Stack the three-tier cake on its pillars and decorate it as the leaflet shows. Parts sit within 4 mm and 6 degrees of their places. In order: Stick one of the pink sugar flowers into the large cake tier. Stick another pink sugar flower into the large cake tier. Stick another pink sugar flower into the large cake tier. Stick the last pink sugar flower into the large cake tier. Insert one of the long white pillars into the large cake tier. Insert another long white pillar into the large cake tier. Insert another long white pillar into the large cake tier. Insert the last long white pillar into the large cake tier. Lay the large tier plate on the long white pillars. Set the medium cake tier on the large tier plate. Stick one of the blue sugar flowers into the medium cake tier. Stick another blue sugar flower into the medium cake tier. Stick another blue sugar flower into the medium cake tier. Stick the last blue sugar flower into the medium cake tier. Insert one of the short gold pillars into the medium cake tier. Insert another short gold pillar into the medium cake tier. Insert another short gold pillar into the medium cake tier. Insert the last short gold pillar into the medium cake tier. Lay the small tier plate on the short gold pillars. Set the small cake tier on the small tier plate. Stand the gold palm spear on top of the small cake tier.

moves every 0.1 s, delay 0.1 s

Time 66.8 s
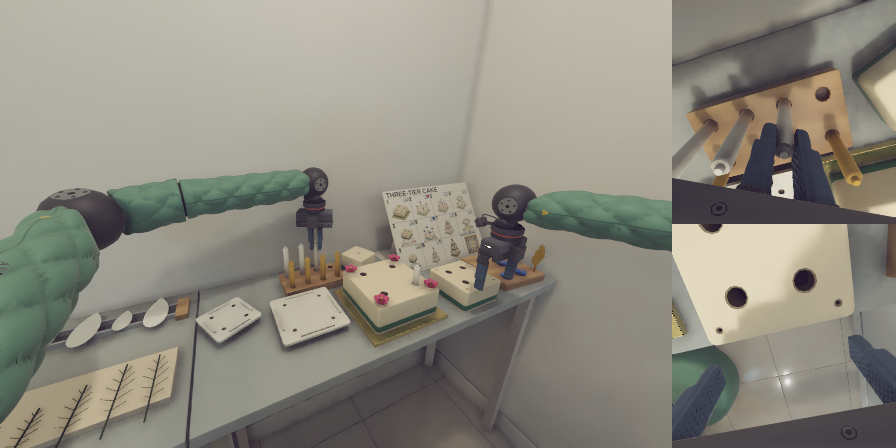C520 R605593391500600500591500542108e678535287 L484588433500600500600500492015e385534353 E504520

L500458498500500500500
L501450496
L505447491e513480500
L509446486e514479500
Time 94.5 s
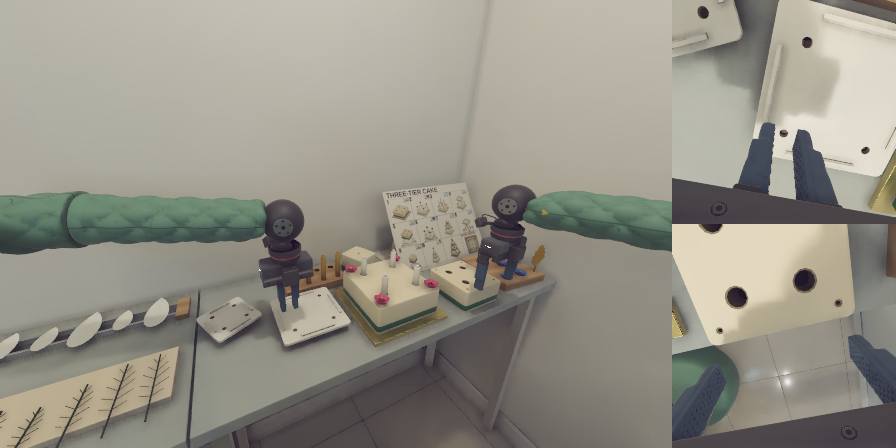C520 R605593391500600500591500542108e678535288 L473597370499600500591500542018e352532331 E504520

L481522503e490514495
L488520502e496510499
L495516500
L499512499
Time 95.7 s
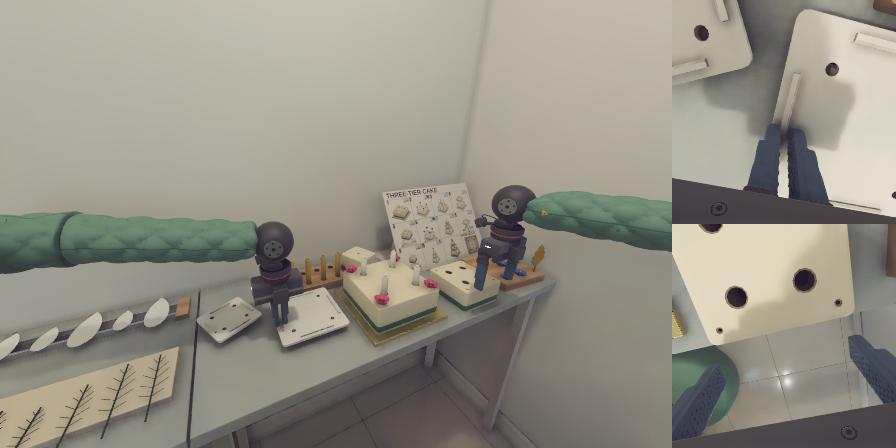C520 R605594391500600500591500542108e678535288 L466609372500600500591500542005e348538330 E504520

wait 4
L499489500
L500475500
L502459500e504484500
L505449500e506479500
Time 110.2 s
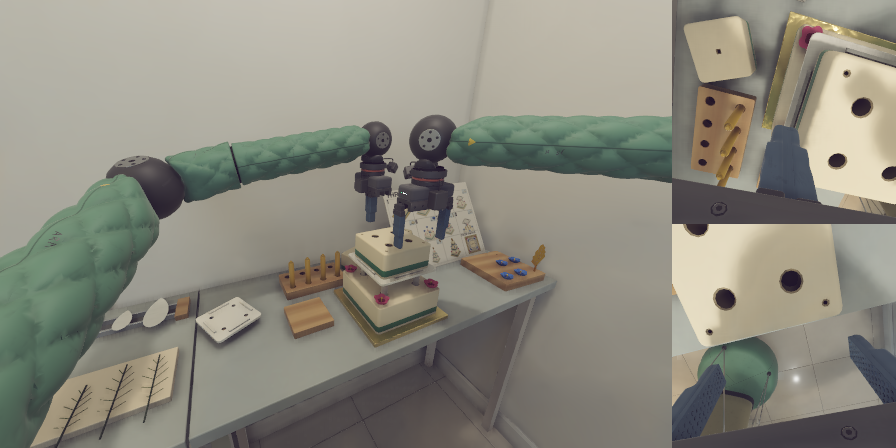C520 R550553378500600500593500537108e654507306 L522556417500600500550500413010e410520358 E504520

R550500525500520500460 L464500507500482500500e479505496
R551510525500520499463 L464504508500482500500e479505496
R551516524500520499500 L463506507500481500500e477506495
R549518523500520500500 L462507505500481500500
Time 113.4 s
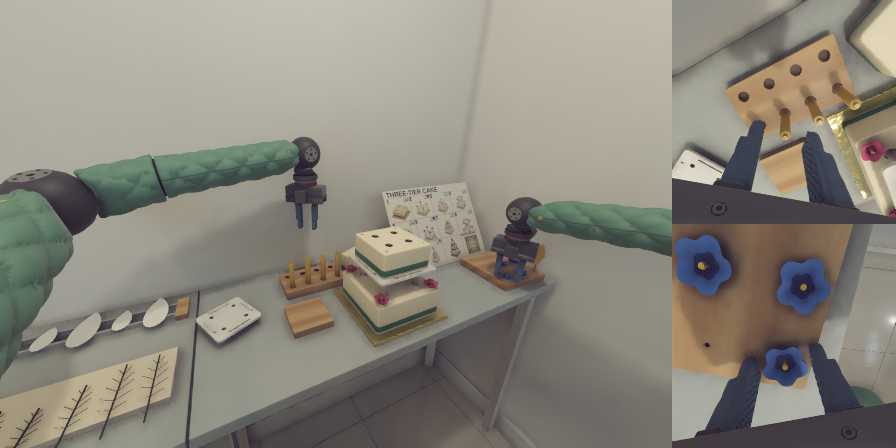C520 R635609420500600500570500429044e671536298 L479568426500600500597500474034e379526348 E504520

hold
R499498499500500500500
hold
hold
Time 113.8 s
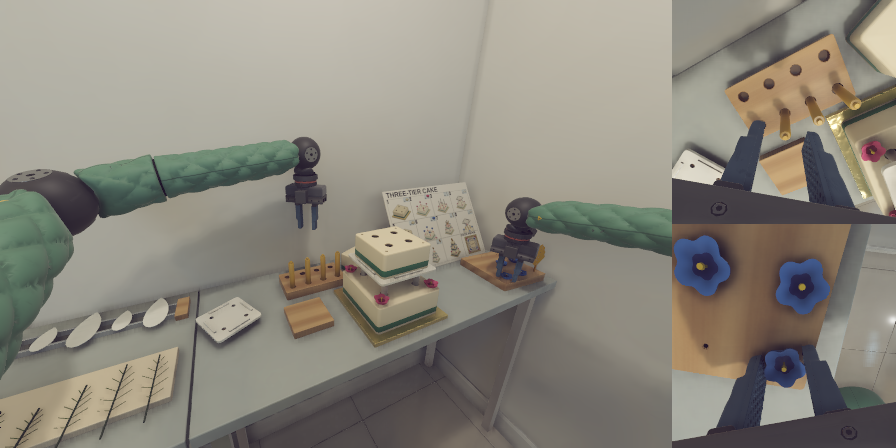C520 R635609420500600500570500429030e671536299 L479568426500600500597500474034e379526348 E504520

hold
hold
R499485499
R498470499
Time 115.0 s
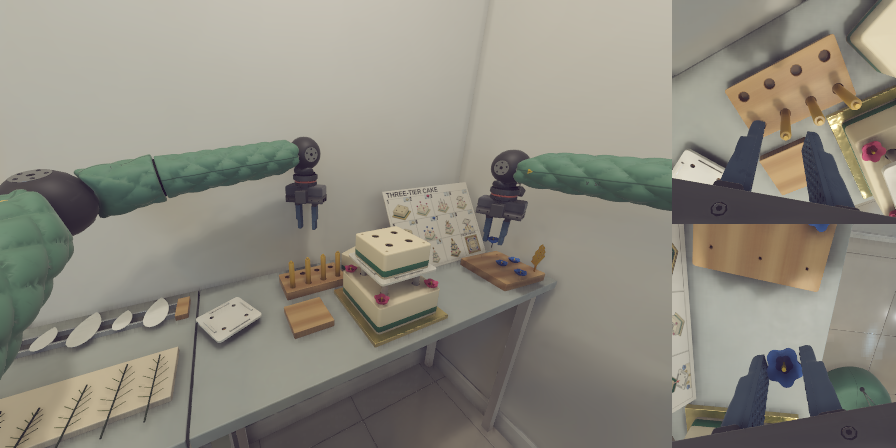C520 R611573417500600500571500430028e664521301 L479568426500600500597500474034e379526348 E504520

R445474492500499500500e478485520
R445474492500498500500e476485521
R444476491e475487522
R444478492500499500500e474488522
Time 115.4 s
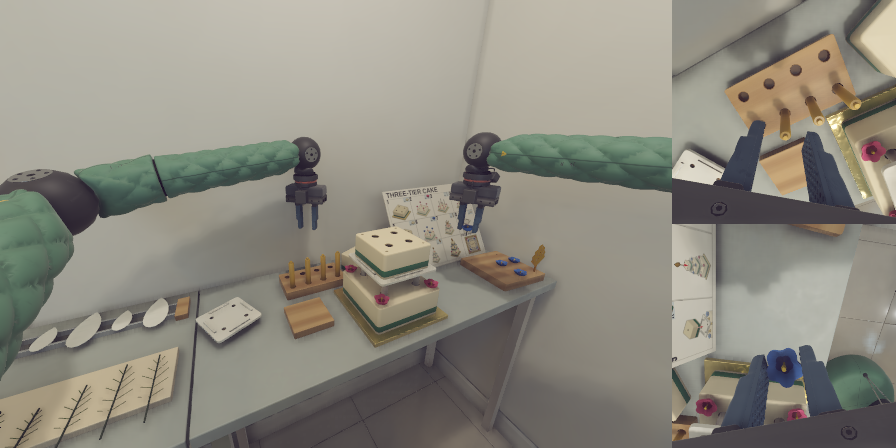C520 R588563414501600500573499431028e657513307 L479568426500600500597500474034e379526348 E504520

R444480492500499500500e472488523
R442481491e470488523
R441483491500499501500e469488523
R442486491500499501500e468490524
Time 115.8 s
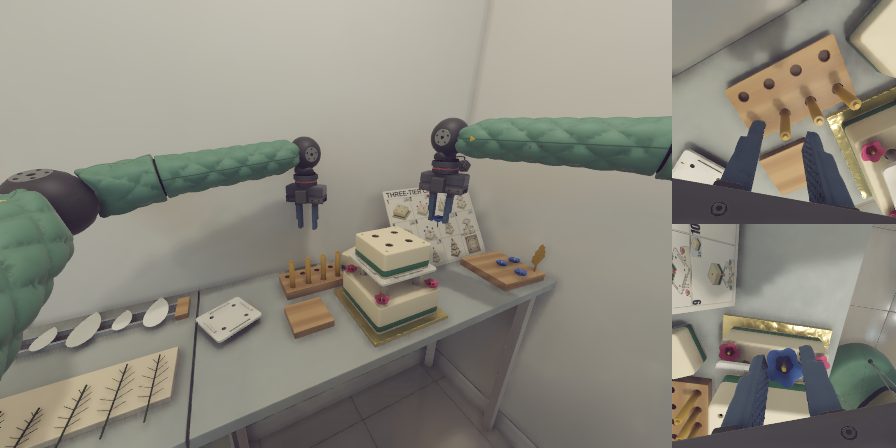C520 R568556411501600500573499432028e649508312 L479568426500600500597500474034e380526348 E504520

R441487491500499500500e466491525
R441489491500498500500e463491525
R440491491e461492525
R441493491e461494524
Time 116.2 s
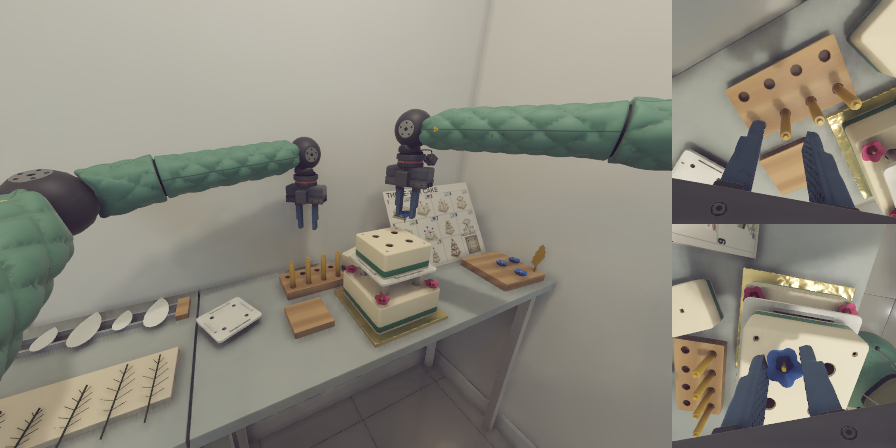C520 R544552408501600500575499434028e637502319 L479568426500600500597500474034e380526348 E504520

R446495492500499500500e463497523
R453498493e467499520
R468504494e477503516
R482508496
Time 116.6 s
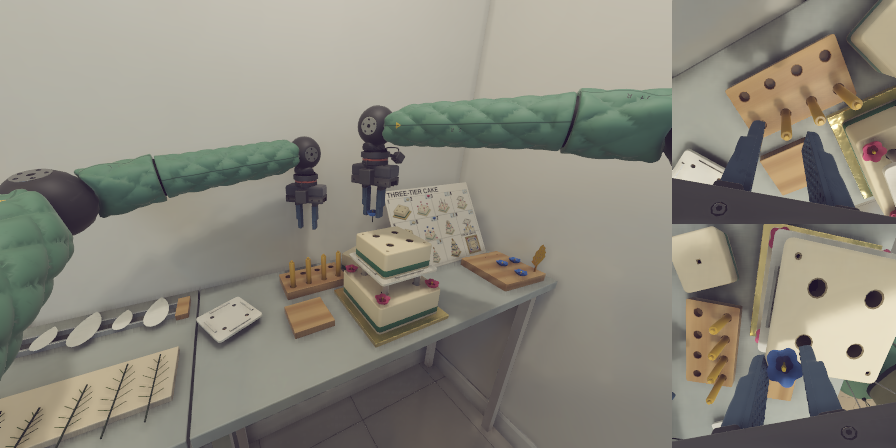C520 R522552405501600500575499434028e622498327 L479568426500600500597500474034e380526348 E504520

R493506497
hold
R501499499
hold
hold
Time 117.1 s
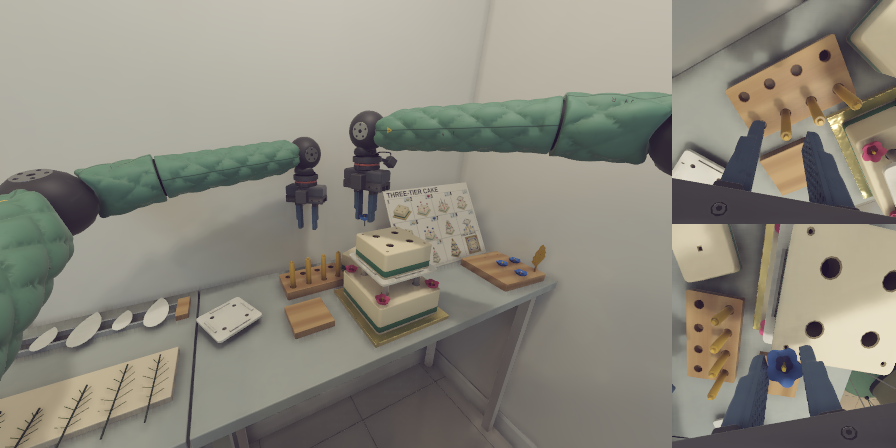C520 R520554404501600500575499434028e621499328 L479568426500600500597500474034e380526348 E504520

hold
R502499499
R504499498
hold
hold
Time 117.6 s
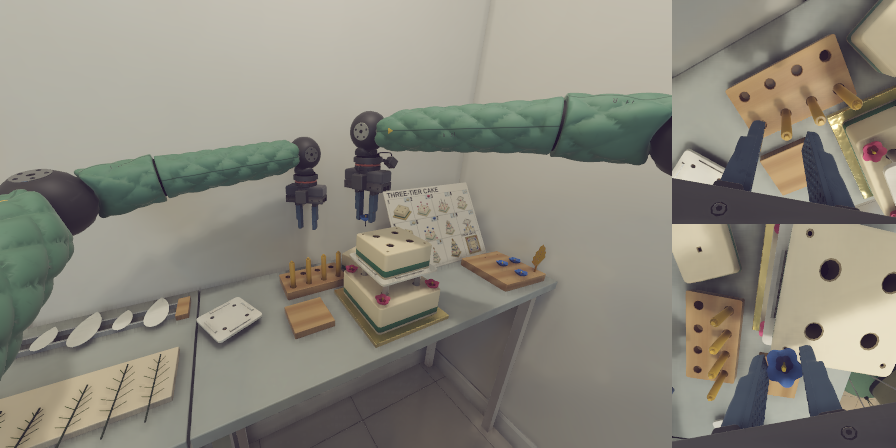C520 R520554404501600500575499434028e621499328 L479568426500600500597500474034e380526348 E504520

hold
R498503497
R497507496
R497509496
R499508497501499501500
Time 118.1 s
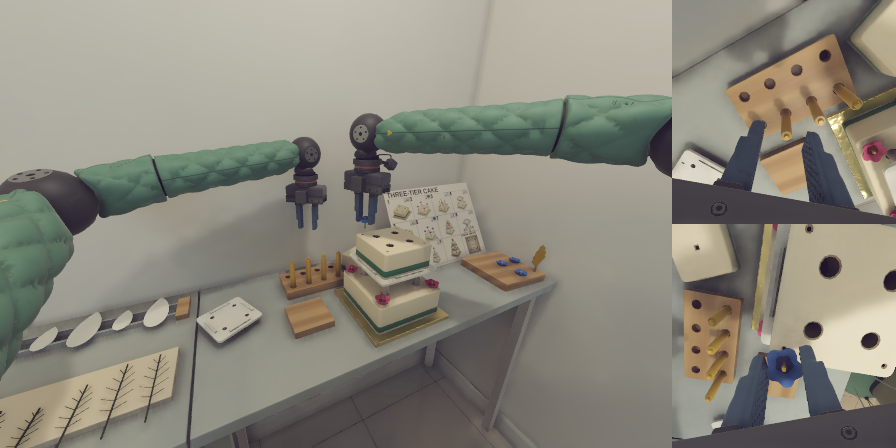C520 R519556403501600500575499434028e621500328 L479568426500600500597500474034e380526348 E504520

R500508498
R501508498
R500509498
R501509499
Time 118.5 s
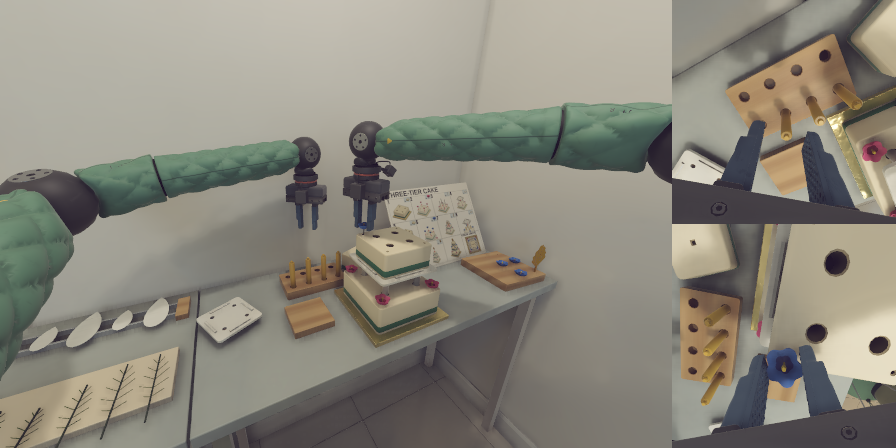C520 R519560403500600500576500435028e622502329 L479568426500600500597500474034e380526348 E504520

R501508499
R501505499e495505505
hold
hold
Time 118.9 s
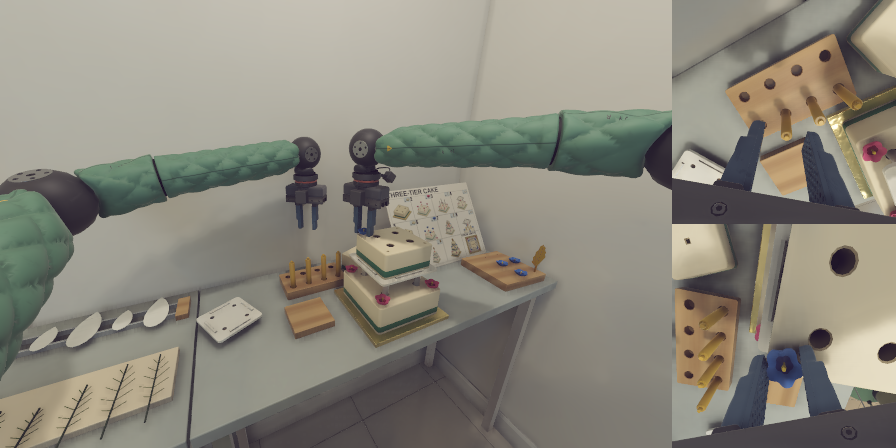C520 R519563403500600500576500435028e622502329 L479568426500600500597500474034e380526348 E504520

hold
hold
R500499499500500500516
hold
hold
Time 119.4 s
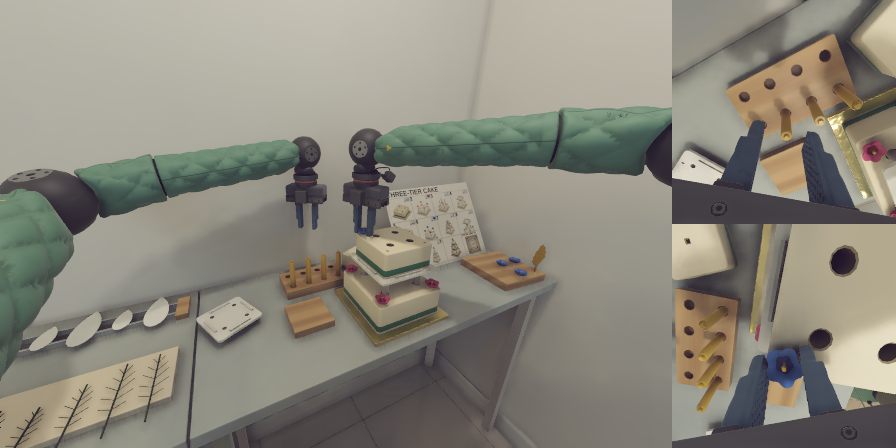C520 R519563403500600500576500435035e622502329 L479568426500600500597500474034e380526348 E504520

hold
hold
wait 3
R502487499
R505475500
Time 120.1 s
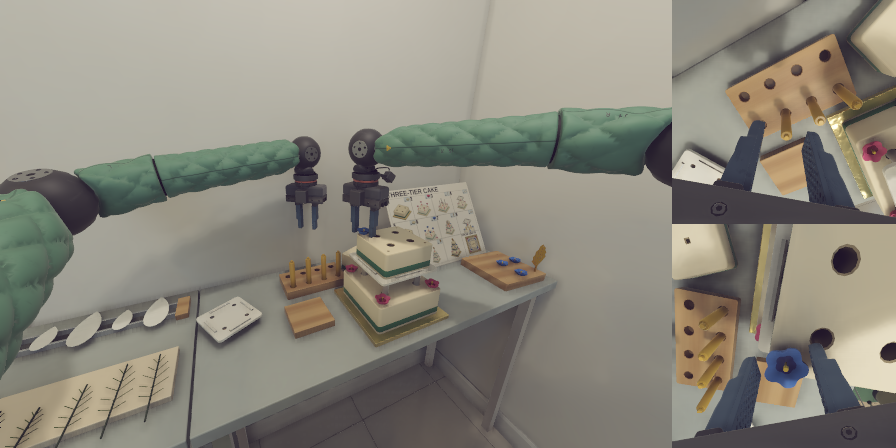C520 R519563403500600500576500435044e622502329 L479568426500600500597500474034e380526348 E504520

R520469504
R537475509e513501493
R551486514e521508492
R556498516e523513493
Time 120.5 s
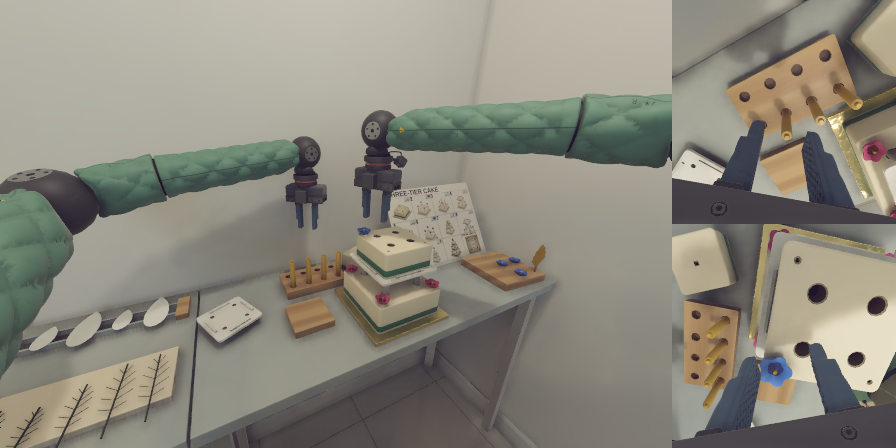C520 R532552407500600500576500435044e629500324 L479568426500600500597500474034e380526348 E504520

R557506516e523517494
R555509515e521518495
R553510514e520518495
R554511515e518518496
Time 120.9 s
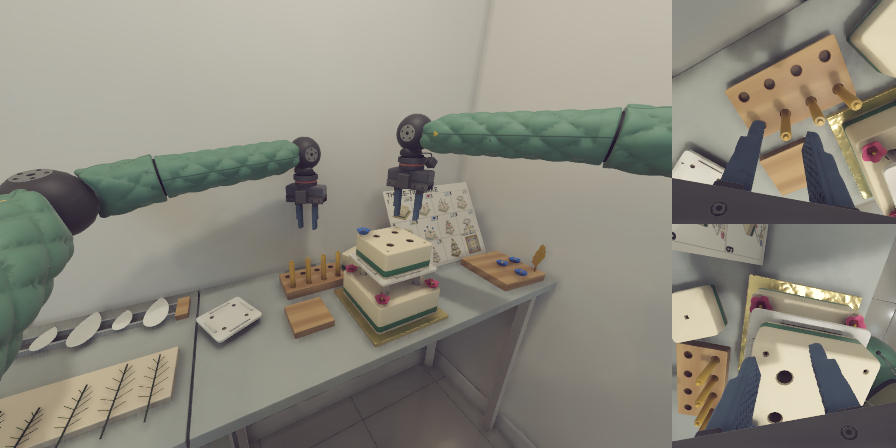C520 R554556414500600500576500435044e640506319 L479568426500600500597500474034e380526348 E504520

R554512515e516519497
R553514515500499500500e514519498
R553516515e513519499
R552517515e511519500
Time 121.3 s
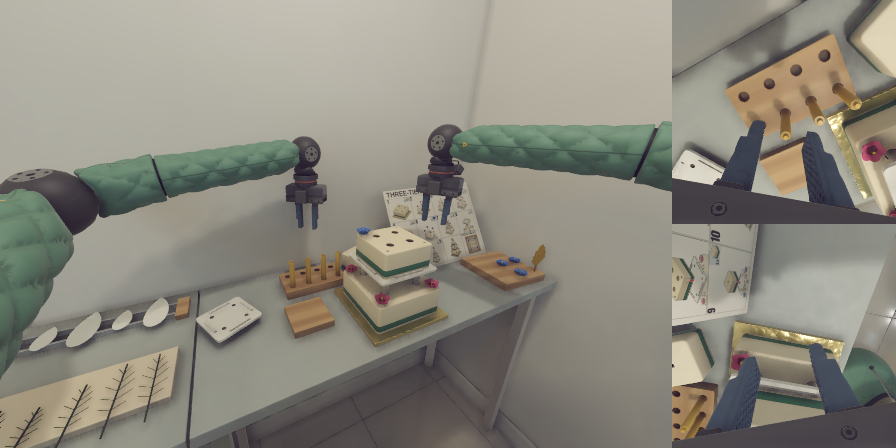C520 R577563421499600500577500436044e648512315 L479568426500600500597500474034e379526348 E504520

R551518514e510519500
R551520514e508520502
R550521514e506520504
R549522514e505520504
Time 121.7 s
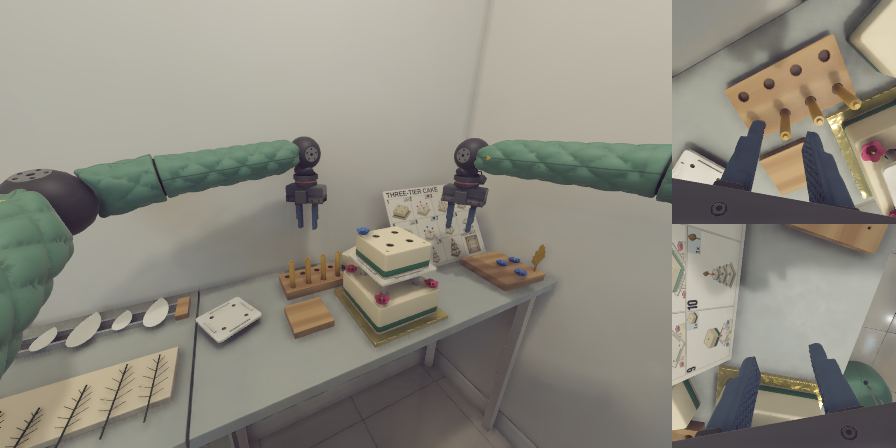C520 R598571427499600500577500436044e654518312 L479568426500600500597500474034e379526348 E504520

R549523514e503519506
R548525514
R549525514
R549526513500499499500
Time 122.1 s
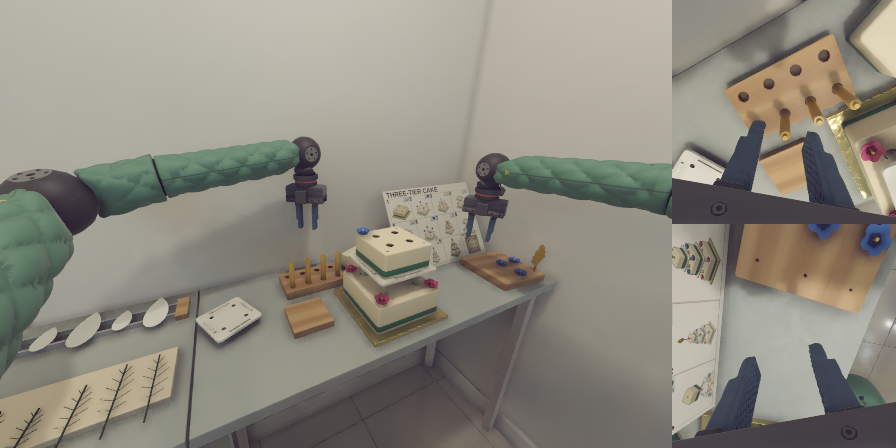C520 R616581433499600500577500436044e657523312 L479568426500600500597500474034e379526348 E504520

R548525513
R546526513e494519513
R541525512
R533523509
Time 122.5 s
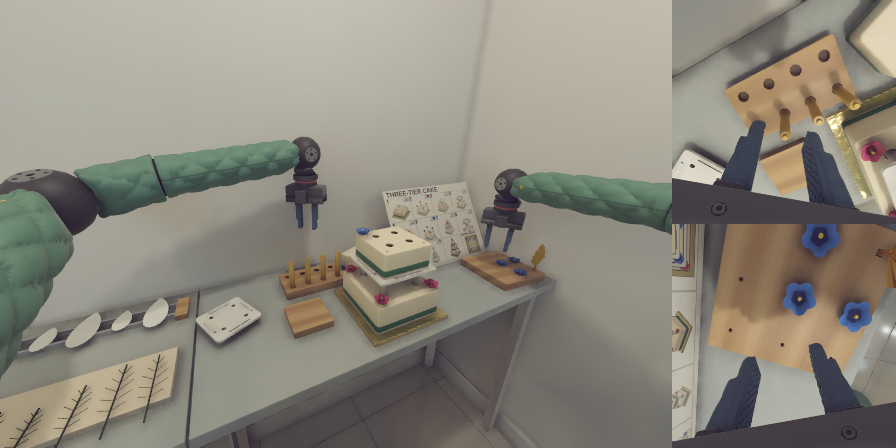C520 R638594439500600499577500436044e658532313 L479568426500600500597500474034e379526348 E504520

R522520506
R512516503
R504508501
hold
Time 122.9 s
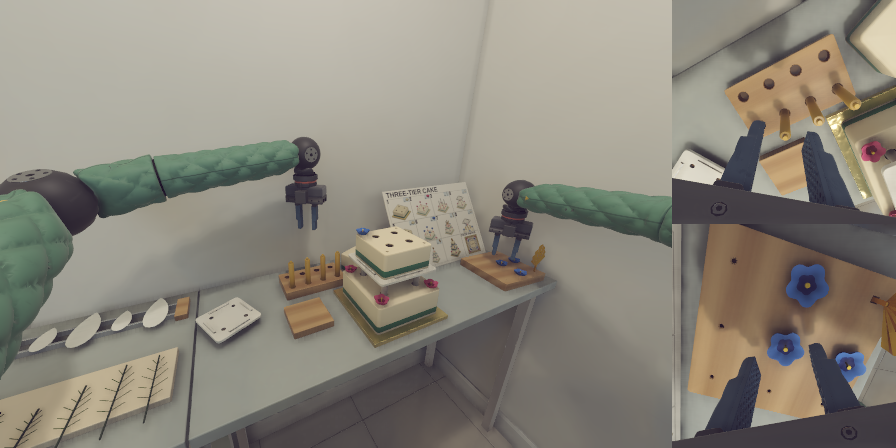C520 R644602441500600499577500436044e658537314 L479568426500600500597500474034e379526348 E504520

hold
hold
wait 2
R497497499
hold
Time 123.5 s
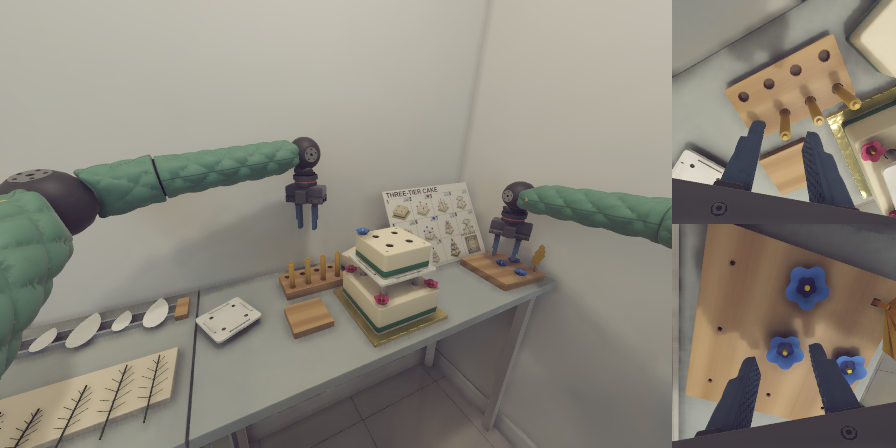C520 R644601441500600500577500436044e658537314 L479568426500600500597500474034e379526348 E504520

hold
hold
R499506498
R499514497
R500516497
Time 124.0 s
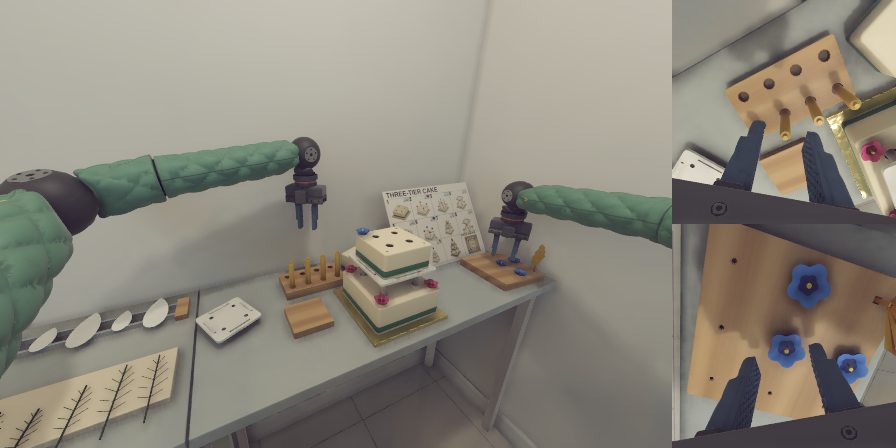C520 R644603441500600500577500436044e659538314 L479568426500600500597500474034e379526348 E504520

R500511498501500500500
R499506499
R499503499
R499500499
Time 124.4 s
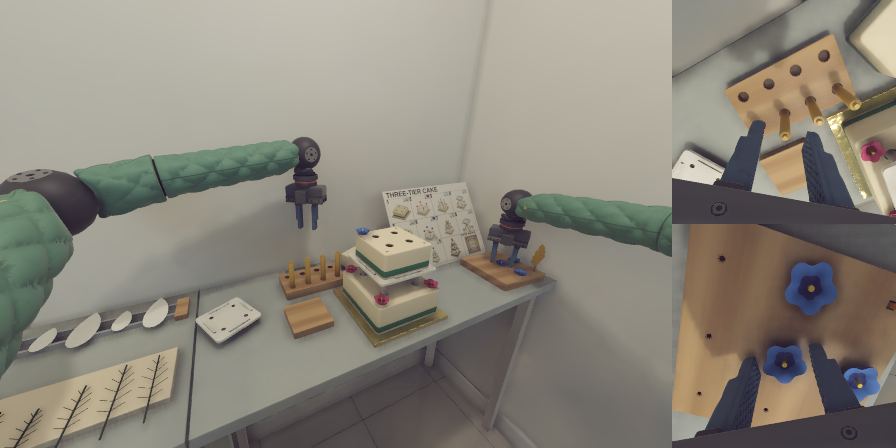C520 R644608441500600500577500436044e659540314 L479568426500600500597500474034e379526348 E504520

hold
R499498499500500500481
hold
hold
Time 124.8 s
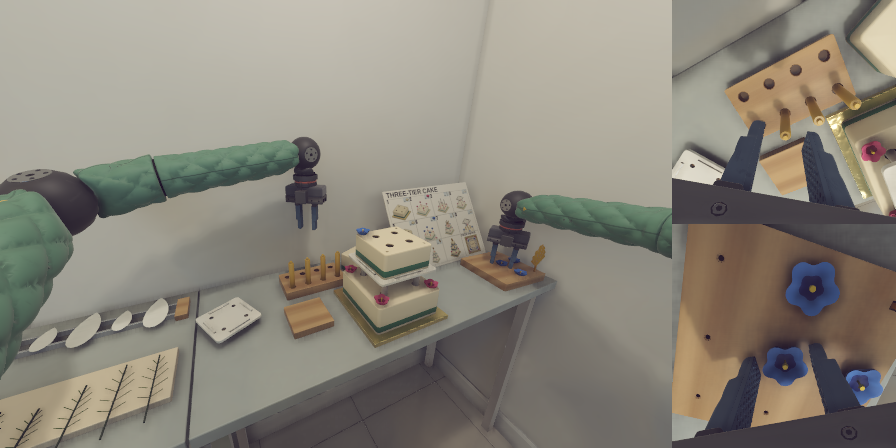C520 R644609441500600500577500436034e659540314 L479568426500600500597500474034e379526348 E504520

hold
hold
hold
hold
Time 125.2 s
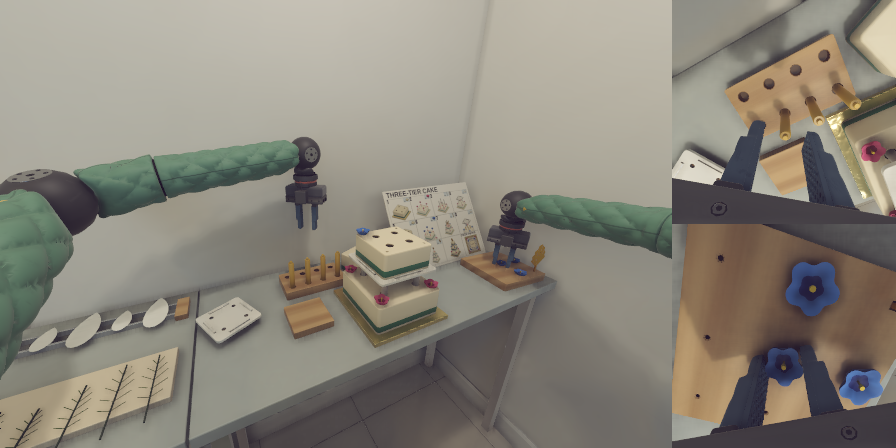C520 R644609441500600500577500436028e659540314 L479568426500600500597500474034e379526348 E504520

R499485499
R498471498e490491509
R494455496
R487448492
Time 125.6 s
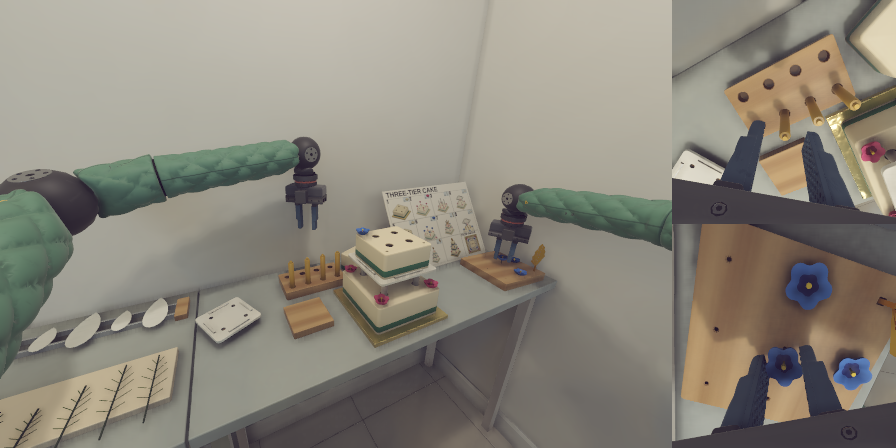C520 R643599440500600500577500436028e659535313 L479568426500600500597500474034e379526347 E504520

R477448487
R467452481
R461460478499499500500e496483497
R456465476e496484497
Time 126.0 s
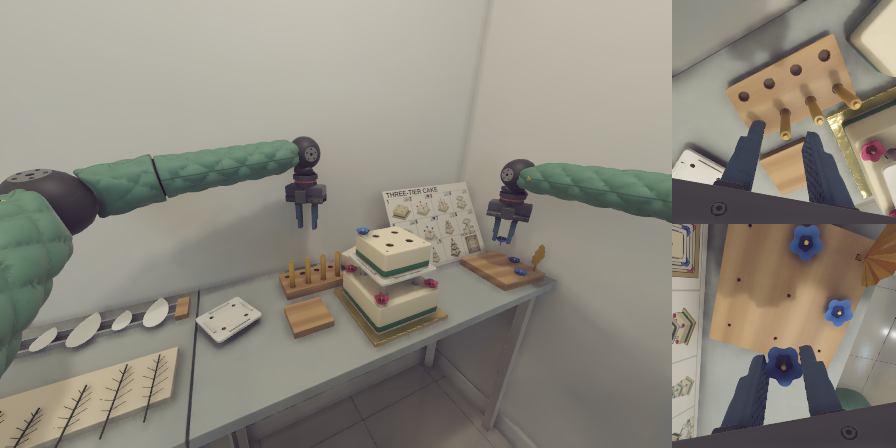C520 R632580434500600501577500437028e660526309 L479568426500600500597500474034e379526348 E504520

R452469474499499500500e496487498
R451472473500499500500e496489500
R451474474e494489502
R450475473500499501500e493489503
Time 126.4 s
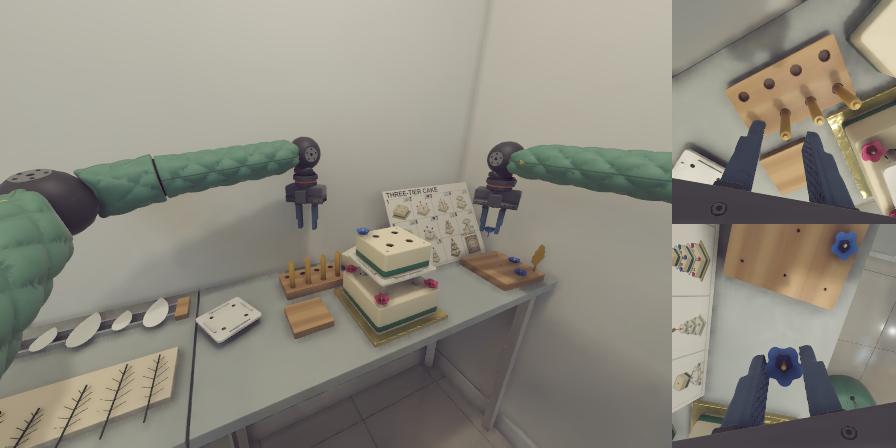C520 R612569424500600501578500438028e661519305 L479568426500600500597500474034e379526348 E504520

R450476472499498501500e491489505
R451479472e490489506
R449480472e489489507
R448481472500499500500e487489509
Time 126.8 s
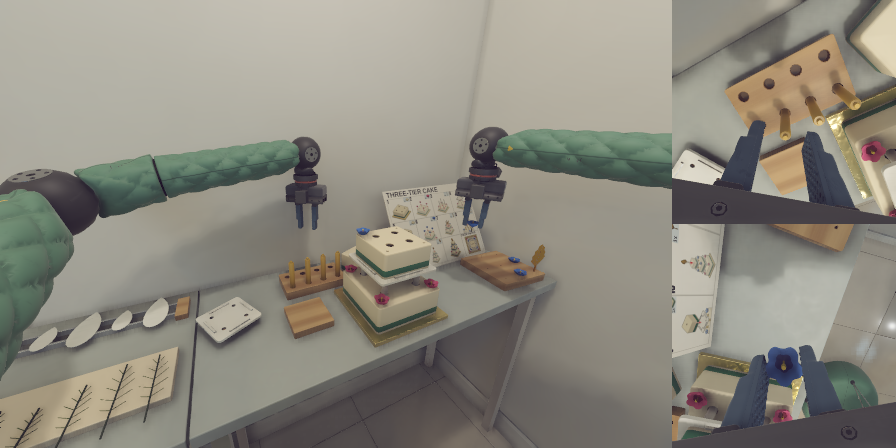C520 R592561412500600500579500439028e659513304 L479568426500600500597500474034e379526348 E504520

R447482472e486489510
R448485472500499500500e485489511
R449487471e484489512
R447487471500498500500e482489513
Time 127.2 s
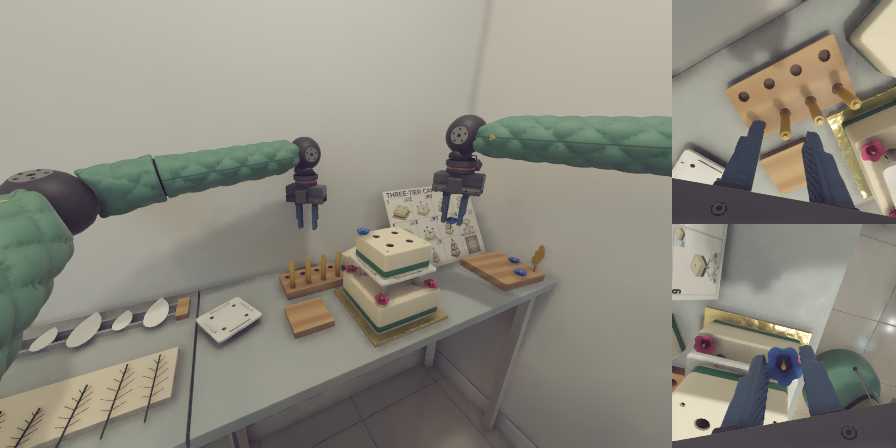C520 R571555401500600501580500440028e655508305 L479568426500600500597500474034e380526348 E504520

R447489471e480489514
R447491471e479490515
R448492471499499501500e478490516
R448493471e476490517
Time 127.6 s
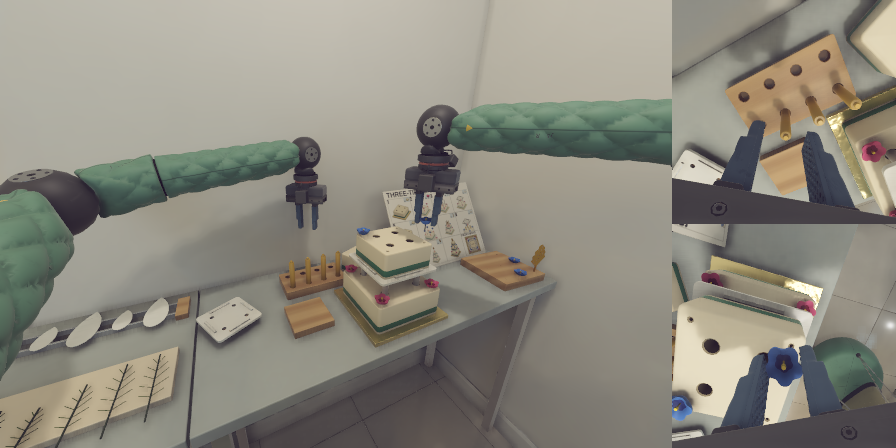C520 R550551389500600500581500442028e648501309 L479568426500600500597500474034e380526348 E504520

R453496473500499501500e477491516
R459500477500499500500e479494515
R471505483
R484508490
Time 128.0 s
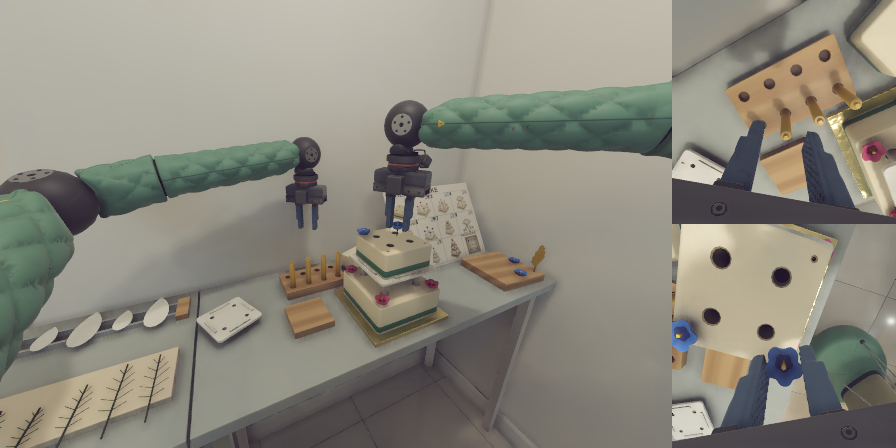C520 R533551380501600500582500443028e640497313 L479568426500600500597500474034e380526348 E504520

R494505495
R499501498
hold
hold
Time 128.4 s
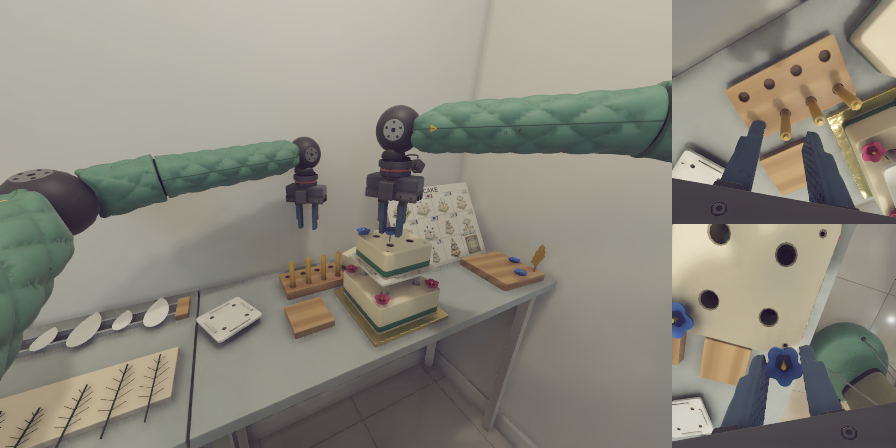C520 R531553379500600500582500443028e640498314 L479568426500600500597500474034e380526348 E504520

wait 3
R501499499
hold
R501499499
hold
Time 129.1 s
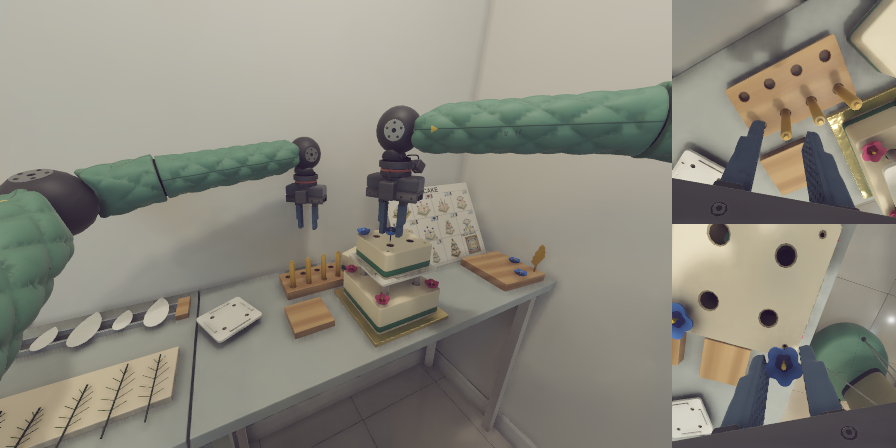C520 R531553379500600500582500443028e640498314 L479568426500600500597500474034e380526348 E504520

hold
R499503497
R497507495
R497510495
R498510497500499500500
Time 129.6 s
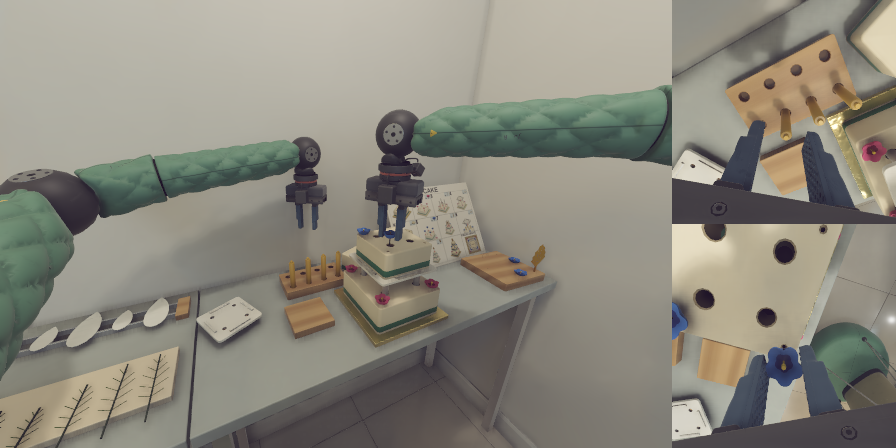C520 R531556378500600500582500443028e640499315 L479568426500600500597500474034e380526348 E504520

R500509498
R500508499
R500508499e498505505
R500509499
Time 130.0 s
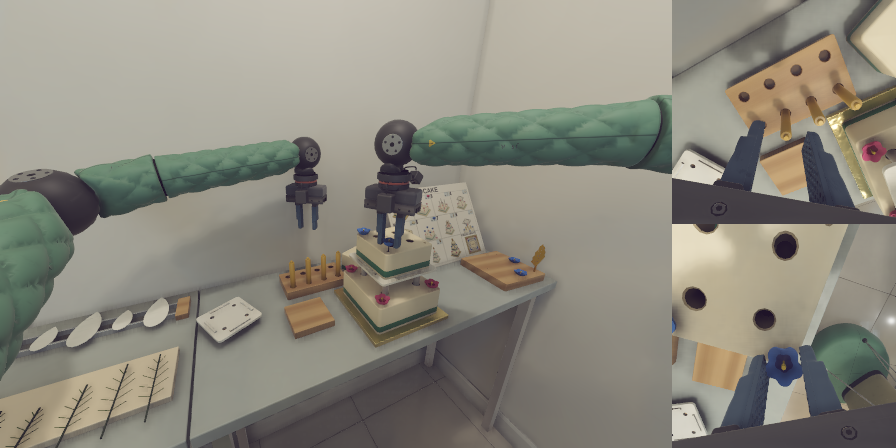C520 R531560378500600500583500444028e640500315 L479568426500600500597500474034e380526348 E504520

R500507498
R500505498
R500502499
hold
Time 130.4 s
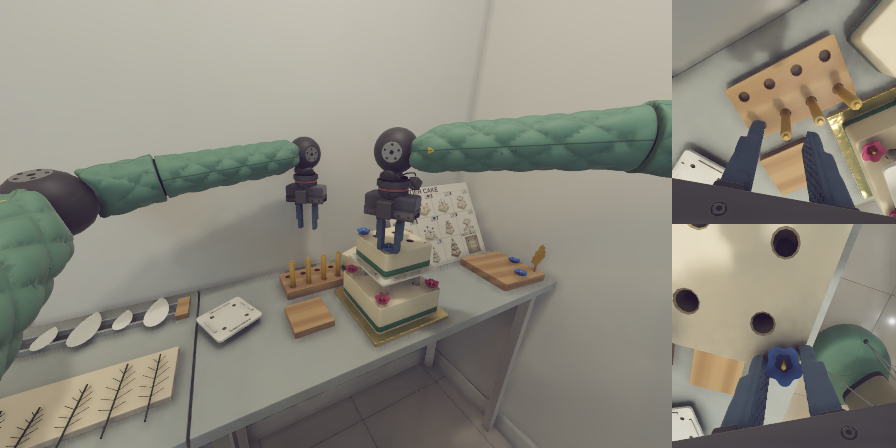C520 R531563378500600500583500444028e641501316 L479568426500600500597500474034e380526348 E504520

hold
R500499499500500500516
hold
hold
hold
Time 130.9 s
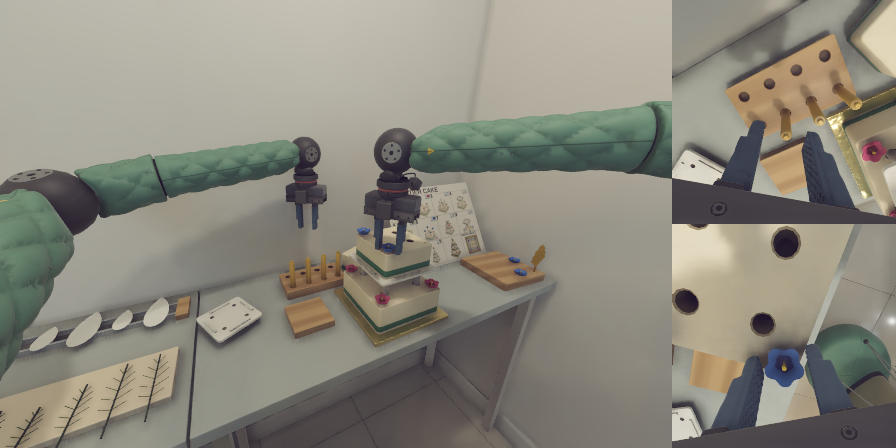C520 R531563378500600500583500444044e640501316 L479568426500600500597500474034e380526348 E504520

hold
hold
R501487499
R504475500
R518471506500502500500e505496493
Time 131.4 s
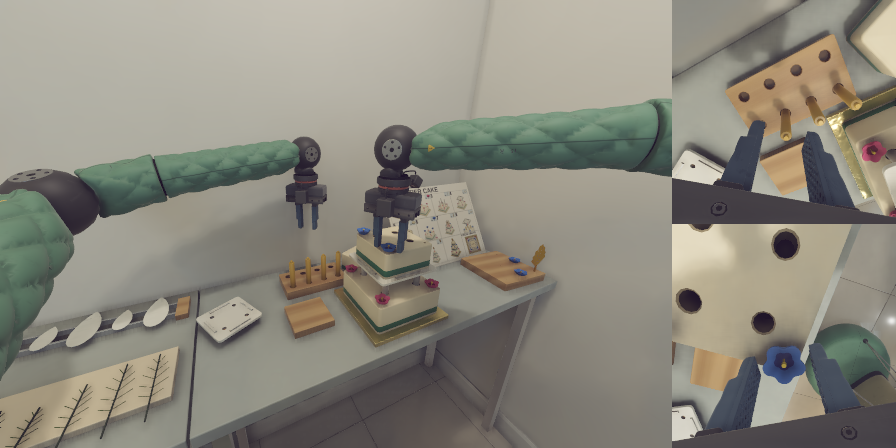C520 R531559378500600500583500444044e641500315 L479568426500600500597500474034e380526348 E504520

R534475512500504500500e513501489
R547486517500505500500e520509488
R553498520500505500500e522515489
R554506521500505500500e522518490
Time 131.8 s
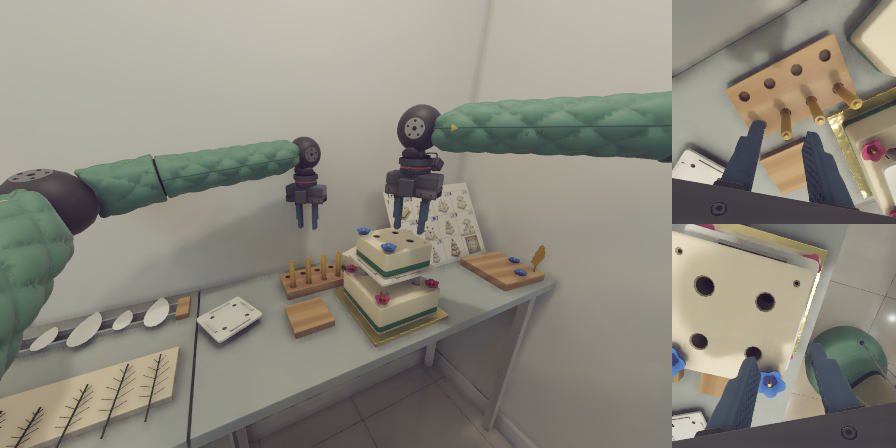C520 R548553385500600500579500438044e649501308 L479568426500600500597500474034e380526348 E504520

R552509520500505500500e520518491
R551510519500505500500e518518492
R550511519501505500500e516518493
R550512519501505499500e514518495
